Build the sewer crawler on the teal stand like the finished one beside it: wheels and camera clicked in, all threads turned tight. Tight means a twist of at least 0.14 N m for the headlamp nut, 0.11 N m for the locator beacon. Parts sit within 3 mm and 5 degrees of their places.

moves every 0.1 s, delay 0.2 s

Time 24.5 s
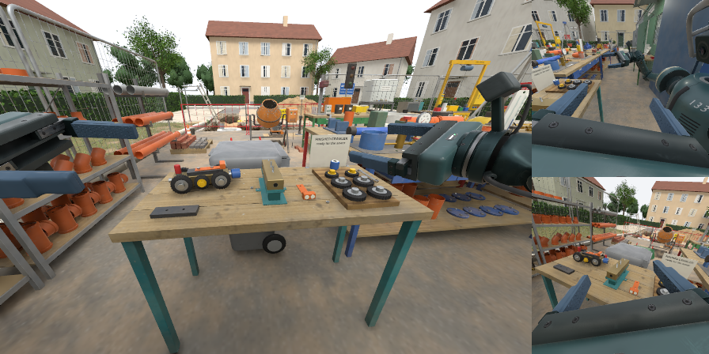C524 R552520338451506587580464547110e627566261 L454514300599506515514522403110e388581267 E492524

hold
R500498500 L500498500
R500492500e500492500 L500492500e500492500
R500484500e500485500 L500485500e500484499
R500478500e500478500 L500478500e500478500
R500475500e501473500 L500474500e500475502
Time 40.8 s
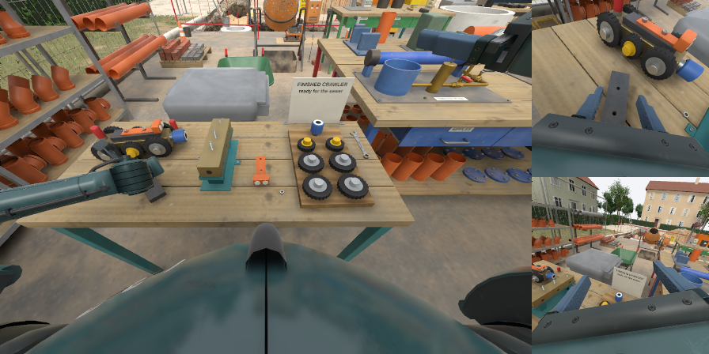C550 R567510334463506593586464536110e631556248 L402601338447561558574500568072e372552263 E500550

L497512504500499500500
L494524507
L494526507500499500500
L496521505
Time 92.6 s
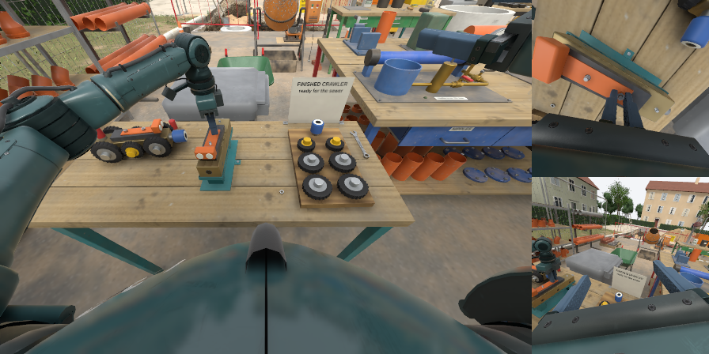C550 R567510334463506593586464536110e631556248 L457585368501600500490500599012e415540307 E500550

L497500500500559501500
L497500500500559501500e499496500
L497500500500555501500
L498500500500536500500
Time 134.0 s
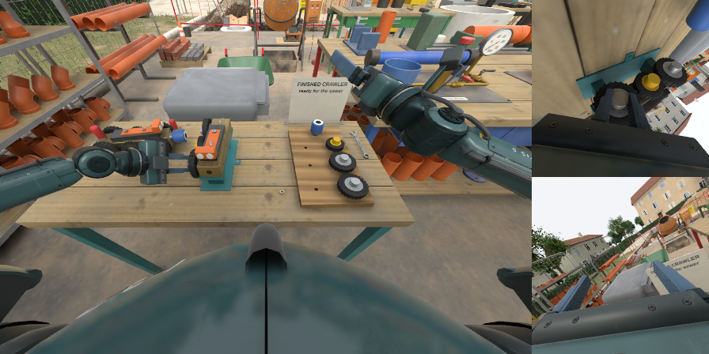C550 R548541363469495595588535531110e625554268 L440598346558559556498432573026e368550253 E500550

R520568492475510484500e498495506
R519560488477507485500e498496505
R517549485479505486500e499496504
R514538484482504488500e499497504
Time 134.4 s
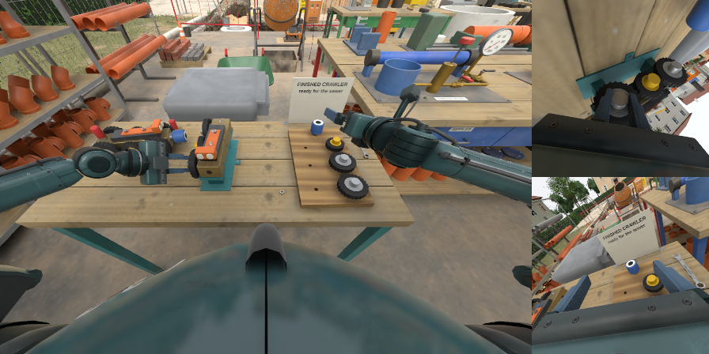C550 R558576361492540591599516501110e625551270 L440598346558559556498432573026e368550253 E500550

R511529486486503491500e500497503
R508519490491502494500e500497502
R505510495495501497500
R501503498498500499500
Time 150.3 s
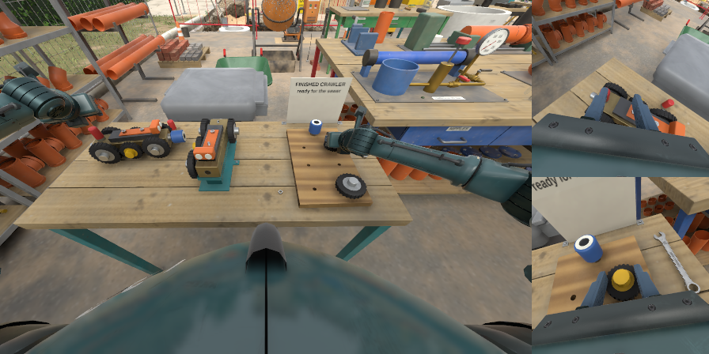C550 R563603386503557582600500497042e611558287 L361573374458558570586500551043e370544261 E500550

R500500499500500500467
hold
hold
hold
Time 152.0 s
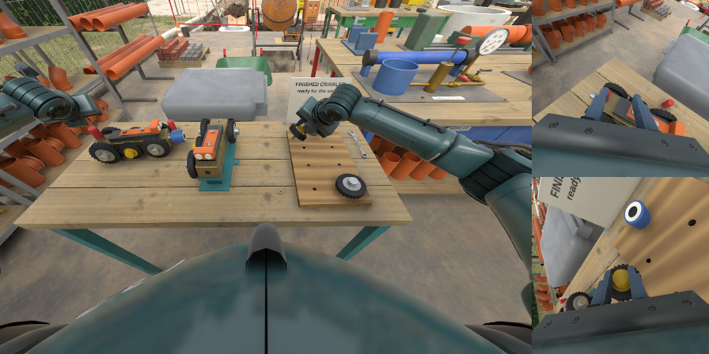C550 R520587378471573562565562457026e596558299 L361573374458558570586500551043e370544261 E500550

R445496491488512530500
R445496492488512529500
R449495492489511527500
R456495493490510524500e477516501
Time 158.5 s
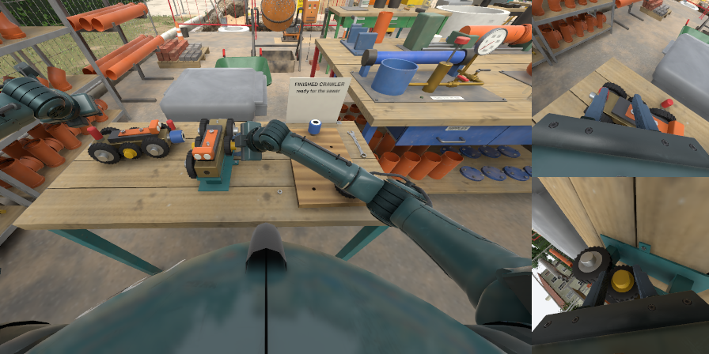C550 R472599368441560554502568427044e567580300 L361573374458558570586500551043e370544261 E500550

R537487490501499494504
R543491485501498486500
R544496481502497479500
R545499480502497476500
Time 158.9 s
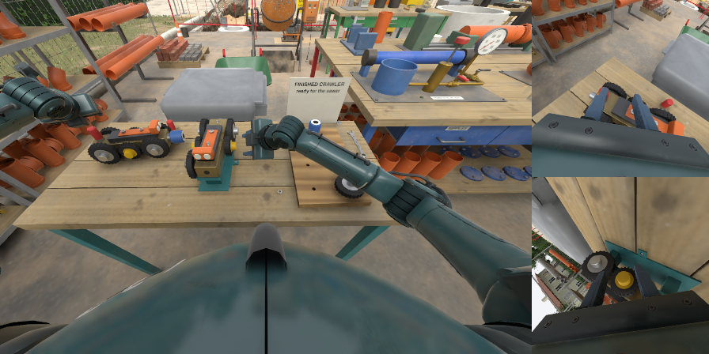C550 R485595364447565554510569428048e578577299 L361573374459558570586500551043e370544261 E500550

R545500480502496475500
R546500480502496475500
R546500480502497475500
R546500480502497475500
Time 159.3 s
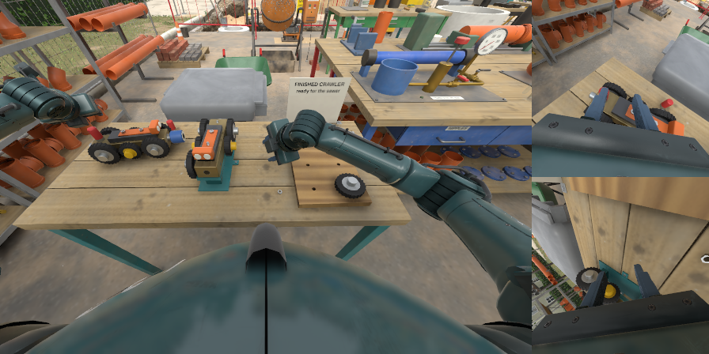C550 R505595356470578555538563432048e590569298 L361573374459558570586500551043e370544261 E500550

R546499480502496474500
R546498480502497474500
R547497480502497474500
R547497480502497475500
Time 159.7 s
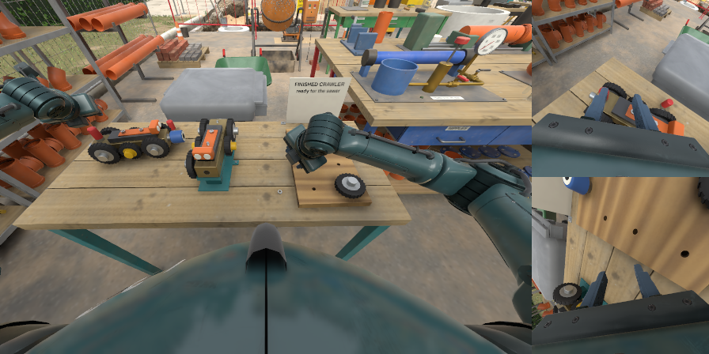C550 R528594346501581558564544437048e598562296 L361573374459558570586500551043e370544261 E500550

R546497480502497475500
R546497480502497474500
R544496481502497475500
R540495483501497478500
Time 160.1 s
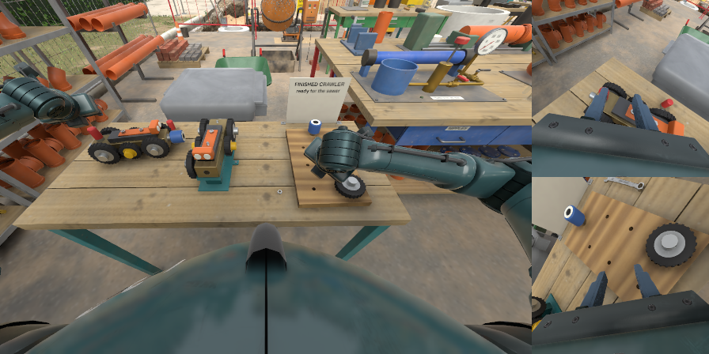C550 R545593338524575561578522442048e606557292 L361573374459558570586500551043e370544261 E500550

R532496486501498482500
R522498490501499488500
R512499495501499493500
hold
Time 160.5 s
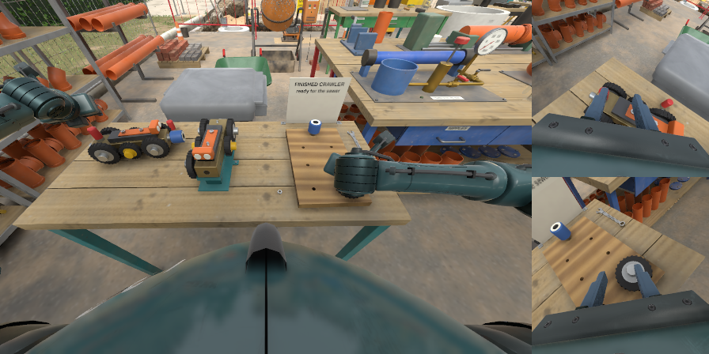C550 R560591332541565564583502445048e612554288 L361573374459558570586500551043e370544261 E500550

hold
hold
hold
R508517506
R514533511
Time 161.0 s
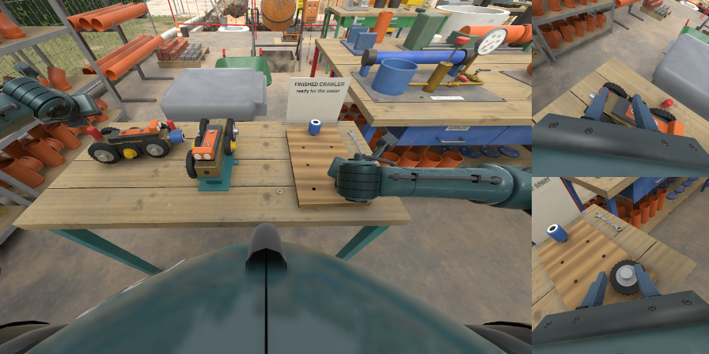C550 R561591332542563565584500445048e612554288 L361573374458558570586500551043e370544261 E500550

R513531510
R506520506
R502510502
hold
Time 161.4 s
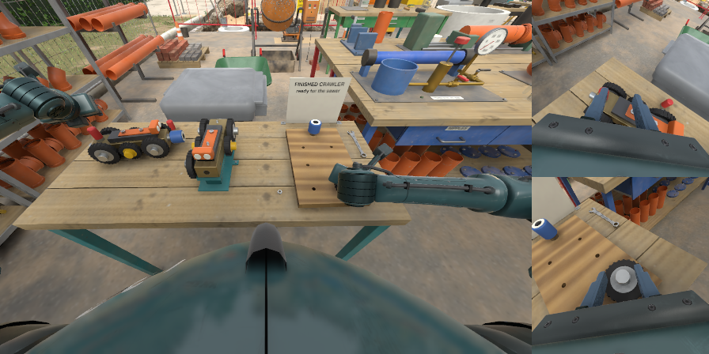C550 R565602336542563565584500445048e614557284 L361573374458558570586500551043e370544261 E500550

hold
R500500500500500500460
R500500500500500500460
R500500500500500500460
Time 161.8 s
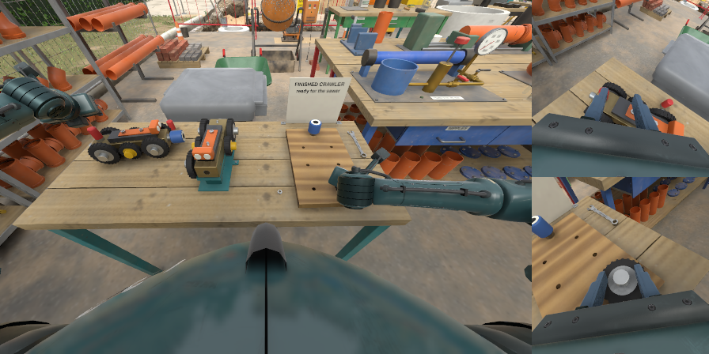C550 R565604336542563565584500445045e614557284 L361573374458558570586500551043e370544261 E500550

R499500500499500500464
hold
R499500500500500500500
hold
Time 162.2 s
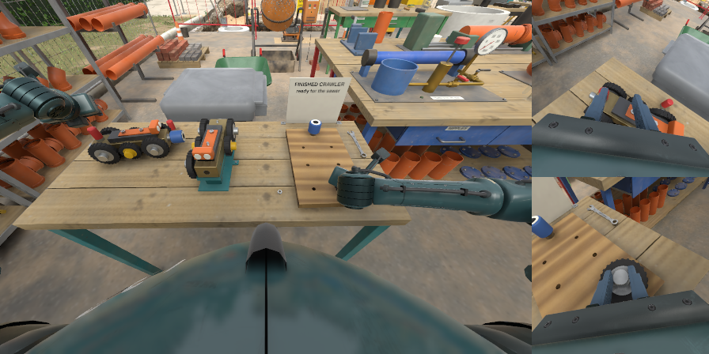C550 R565604336543564564583500445027e614557284 L361573374458558570586500551043e370544261 E500550

hold
R500487500
R498474501500500501500
R491465503500501505500
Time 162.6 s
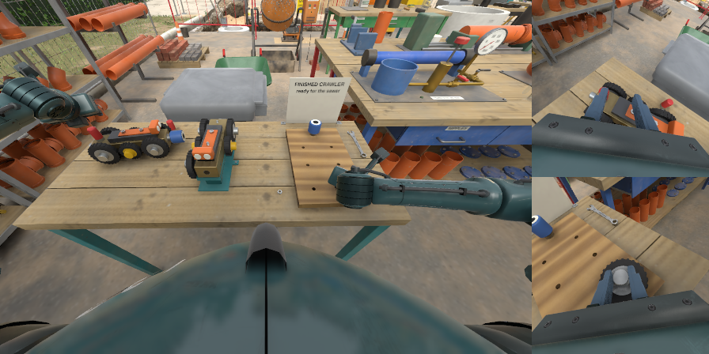C550 R565600336542564564584500445026e614556284 L361573374458558570586500551043e370544261 E500550

R480466506499501511500e494485511
R467478510498502518500
R457493513497503524500
R451501514497502527500
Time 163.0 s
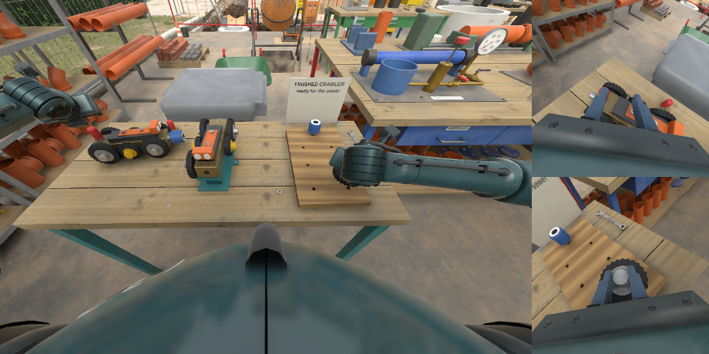C550 R557589338533571562581512443026e612551288 L361573374458558570586500551043e370544261 E500550

R450502514497502528500
R450502513497503528500
R449501514497503527500
R449501514497503527500
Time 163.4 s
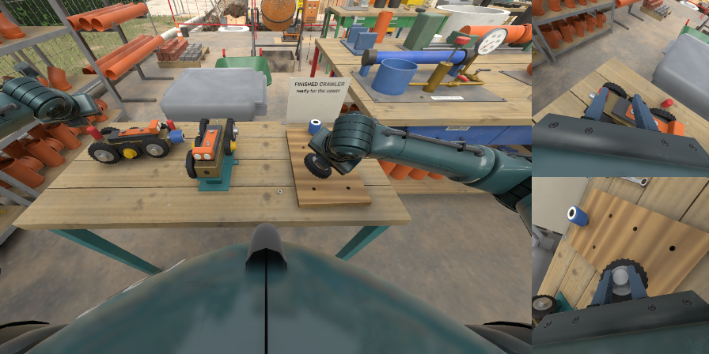C550 R535590344503582557568540439026e605556293 L361573374458558570586500551043e370544261 E500550

R449500514497503528500
R450499514497503528500
R450499514497503528500
R450499515498503528500
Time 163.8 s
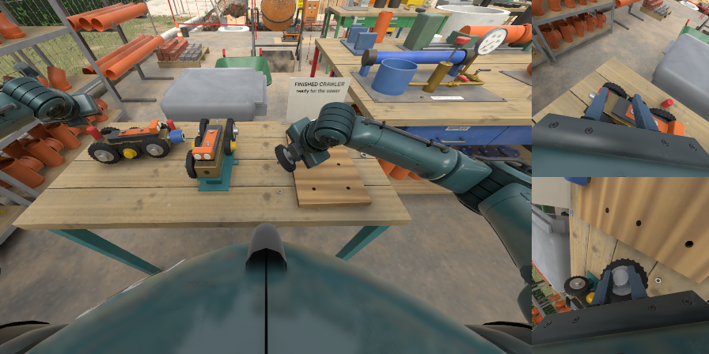C550 R513590350472580553544559433026e597564296 L361573374458558570586500551043e370544261 E500550

R452498514498503528500
R455498513498502526500
R461498512498502522500
R472498508498502516500
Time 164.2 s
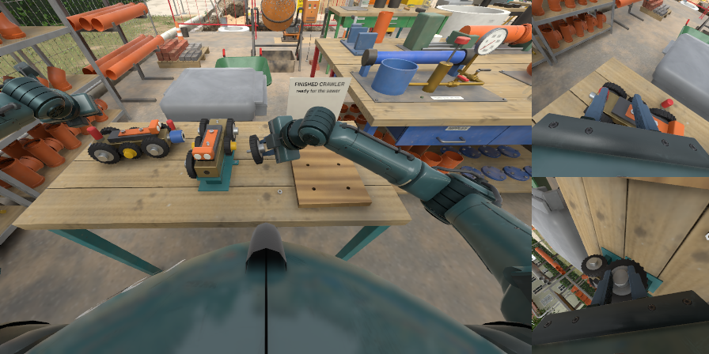C550 R492589356444565551515568429026e588574296 L361573374458558570586500551043e370544261 E500550

R484499504499501510500
R493500502
R498500501
hold
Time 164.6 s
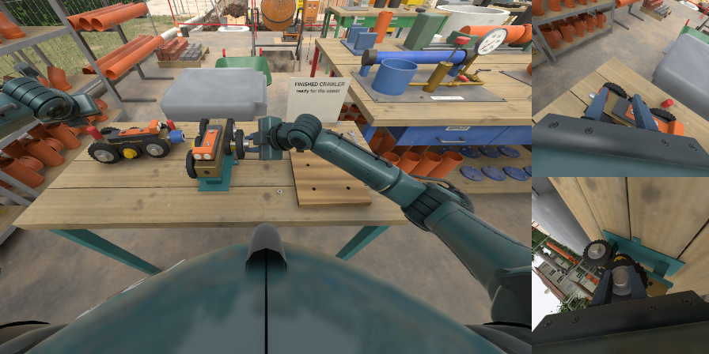C550 R484589359435557550503568427026e583578296 L361573374458558570586500551043e370544261 E500550

hold
R498509489
R496518478
R495521475500501501500
R496518479
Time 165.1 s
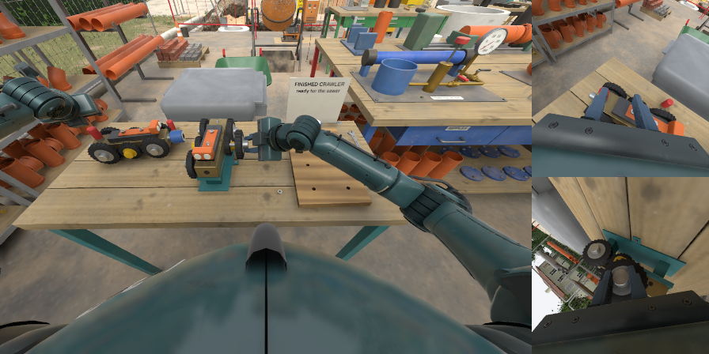C550 R483592355435557550503568427026e584581293 L361573374459558570586500551043e370544261 E500550

R497513485
R497507491
R495503496
R492501498
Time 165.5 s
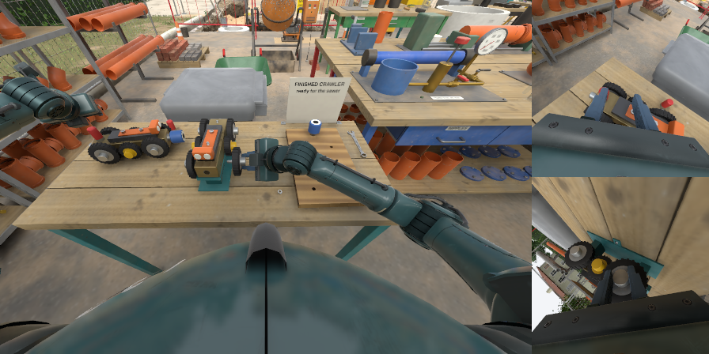C550 R482598348435556551502568427026e584586289 L361573374459558570586500551043e370544261 E500550

R491499499
R493499500
hold
hold
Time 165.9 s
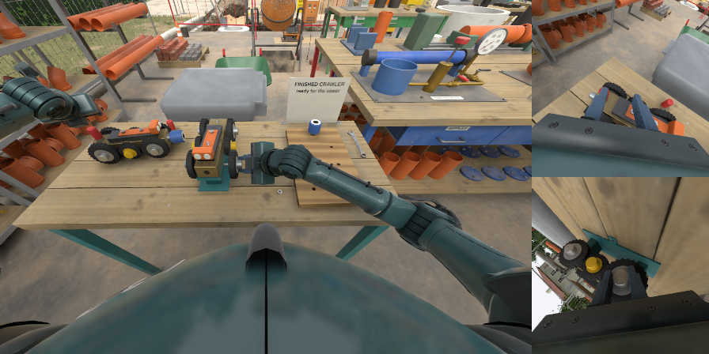C550 R478599347435556551502568427026e581586290 L361573374458558570586500551043e370544261 E500550

hold
R499499500
R499498501
R498498501
R498499500
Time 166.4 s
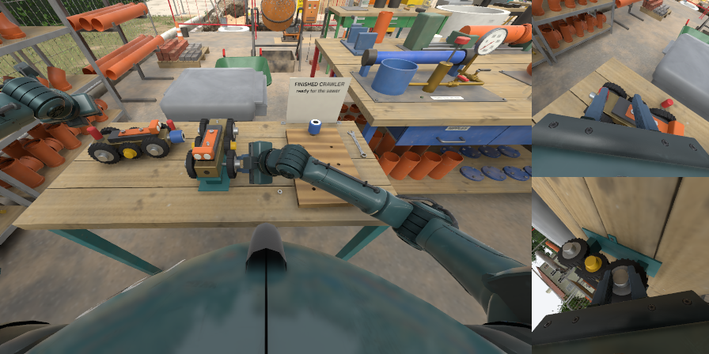C550 R478599347435556551502568427026e581586290 L361573374458558570586500551043e370544261 E500550

R496499500
R495500500
R493499500
R490499499
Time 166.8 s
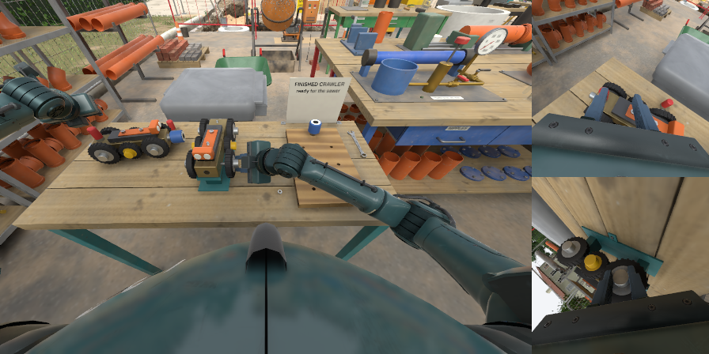C550 R476599347435556551502568427026e579586291 L361573374458558570586500551043e370544261 E500550

R487500500
R489499500
R494499500
hold
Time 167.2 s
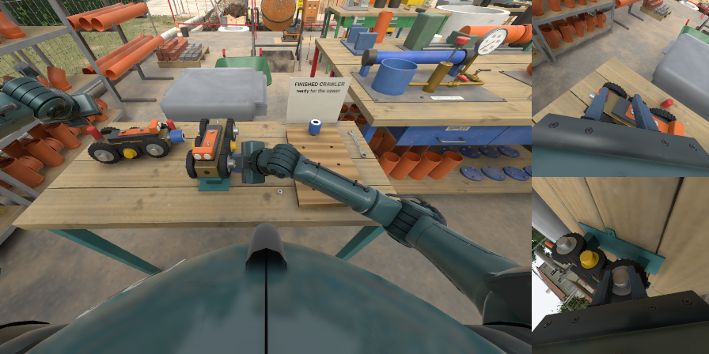C550 R472599347435557551502568427026e575587292 L361573374458558570586500551043e370544261 E500550

hold
hold
R489499499500498502500
R483498499500498503500
R477498498500497503500
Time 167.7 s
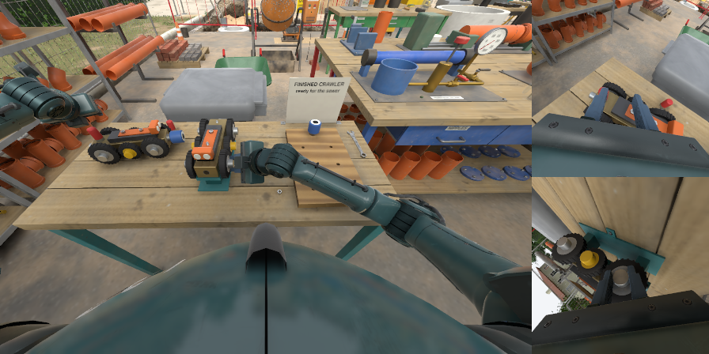C550 R472599347435557551502568427026e575587292 L361573374458557570586500551043e370544261 E500550

R473498498501497504500
R472498498
R474498499
R481498499501497503500
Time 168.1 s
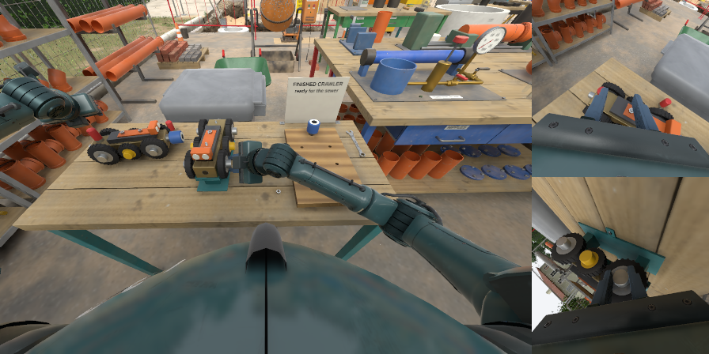C550 R470599347435557551502568427026e572587292 L360572374458557571586500551043e369545261 E500550

R489498499501498502500
R495499499
R499499500501499501500
R500499500
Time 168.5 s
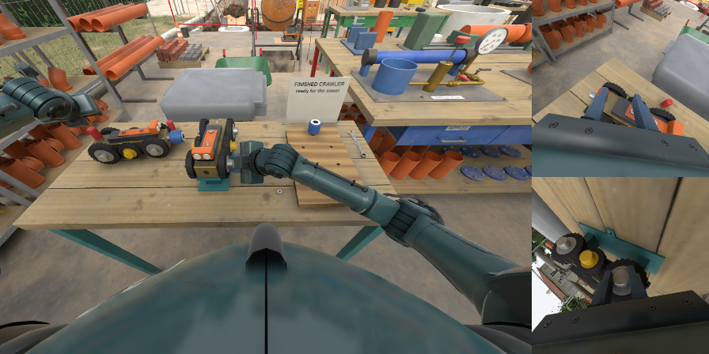C550 R473599347435556551501568427026e575587292 L361573374458558570586500551043e370544261 E500550

R500499500
hold
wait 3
R501499500500499500518
hold
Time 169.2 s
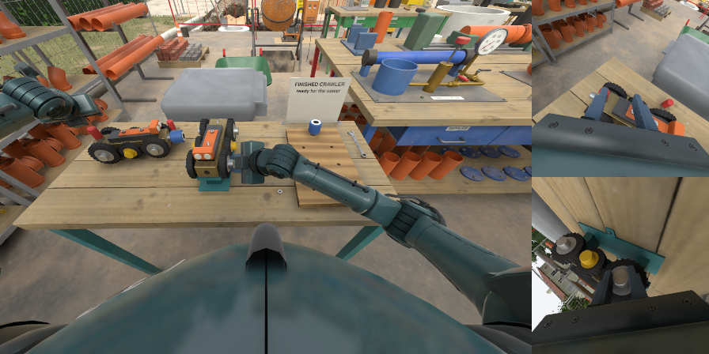C550 R473599347435556551501568427026e576587292 L361573374459558570586500551043e370544261 E500550

hold
hold
hold
hold
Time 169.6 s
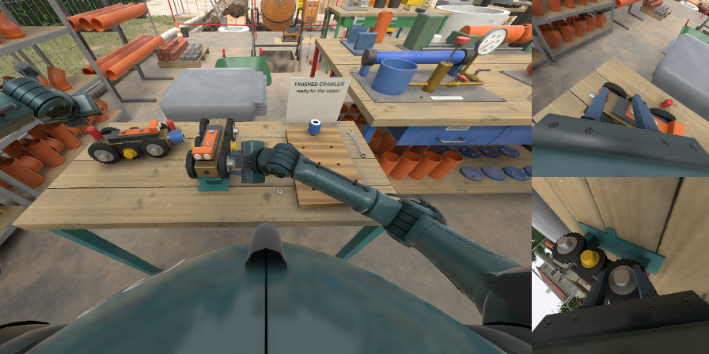C550 R473598347435556551502568427044e576587292 L361573374458558570586500551043e370544261 E500550

R509497499501500499500
R524490498501500498500
R536487504502498493528
R539492516505496484500
R538497526508494478500
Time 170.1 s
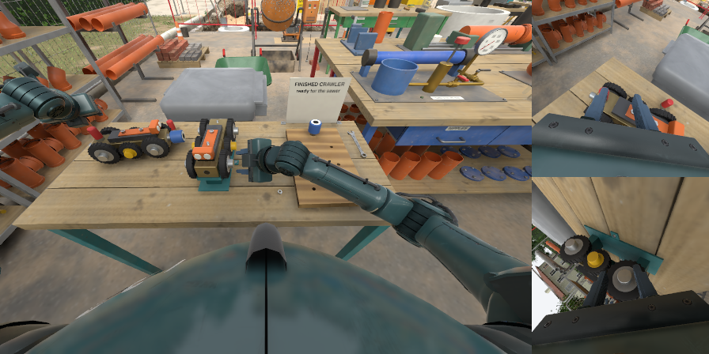C550 R482595347437558551506569428048e583583292 L361573374459558570586500551043e370544261 E500550

R537499529509494475500
R538499530509494475500
R537499531509493475500
R537499531509493474500
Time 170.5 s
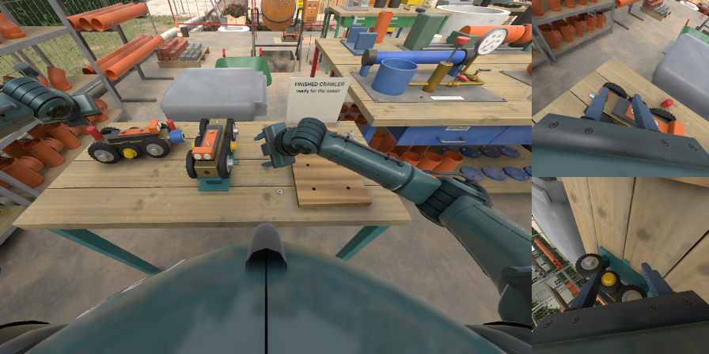C550 R498594359455570555537571440072e589570298 L361573374458558570586500551043e370544261 E500550

R537498531510494474500
R537497531510494475500
R537497531509494475500
R537497531509494474500
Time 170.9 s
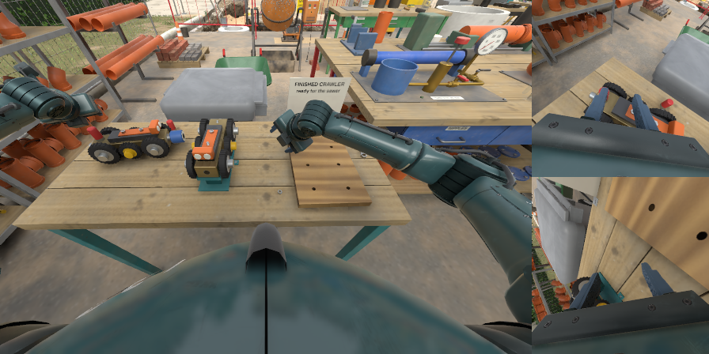C550 R516593375481575564571556457072e591561301 L361573374458558570586500551043e370544261 E500550

R536497531509494474500
R536496532510493475500
R536495532510493475500
R535495530509494476500
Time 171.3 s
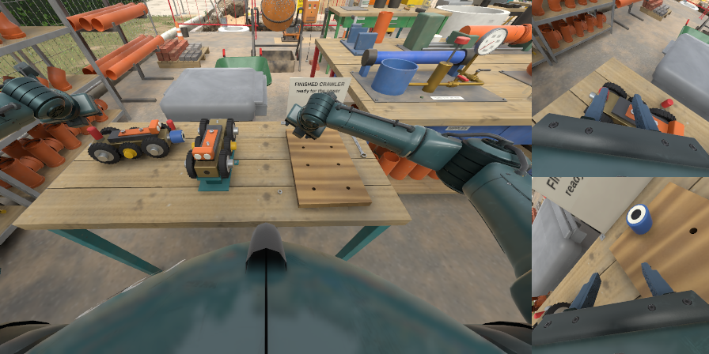C550 R530592387499569572589533469072e591554303 L361573374458558570586500551043e370544261 E500550

R530495527508495478500
R524497521507496482500
R515497513505497488500
R508499507502499494500
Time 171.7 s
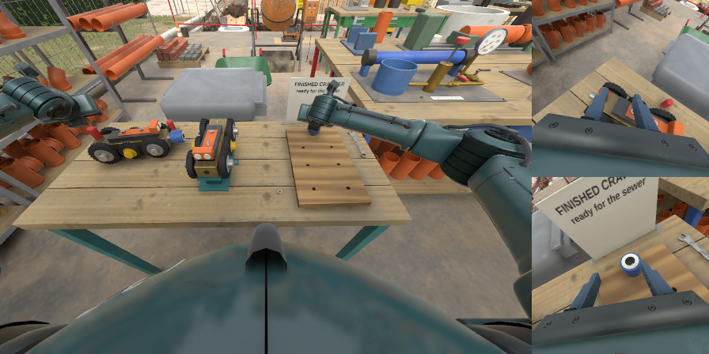C550 R543590399514557581598505479072e590551304 L361573374458558570586500551043e370544261 E500550

hold
R500500500
hold
hold
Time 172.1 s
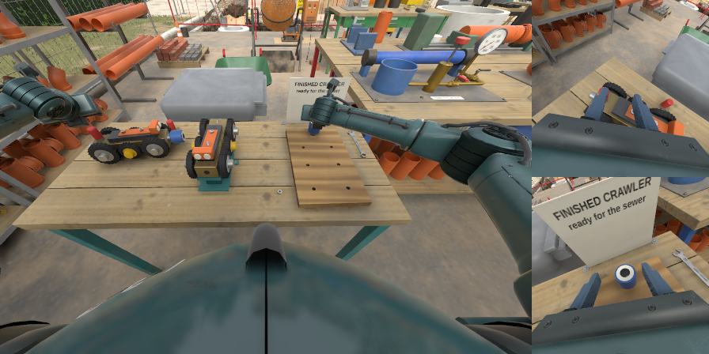C550 R545589401517555582598500480072e590551304 L361573374458558570586500551043e370544261 E500550

R504518509
R508534517
R506533514
R503521507
R500510503501499500500
